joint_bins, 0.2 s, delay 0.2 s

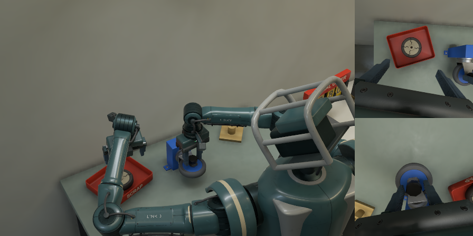R joints 86 -15 -84 53 -97 93 56, 478 136 111, 0 0 -100, -19 98 0, 45. L joints 68 68 -49 103 -102 95 26, 491 380 204, 33 -2 -94, -5 -100 0, 110. Torso joints 399. Base. Camera -751 670 1428, 71 -28 -64, -37 -93 -1

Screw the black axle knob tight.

130 127 125 127 131 127 45 105 128 128 128 128 128 128 128 255 128 128 128 128
